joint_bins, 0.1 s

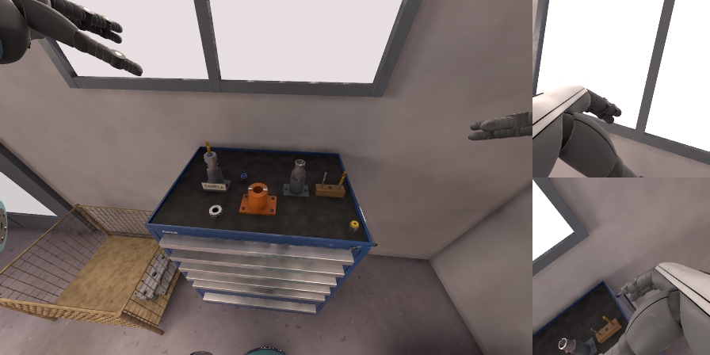R joints 30 78 25 135 89 -89 122, 387 -311 362, 49 73 -48, 65 -67 -36, 96, tips 15 -12 123, 21 106 124, 4 106 125. L joints 70 48 -10 134 48 -96 93, 464 244 448, 67 -59 -46, -74 -58 -34, 96, tips 15 12 123, 21 -106 124, 4 -106 125. Torso joints 375. Base. Camera 130 4 479, 75 3 -66, 4 -100 0

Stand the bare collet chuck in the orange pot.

128 128 128 128 128 128 128 255 128 128 128 128 128 128 128 128 128 128 128 128 128 128 128 128 255 128 128 128 128 128 128 128 128 128 128 142 138 125
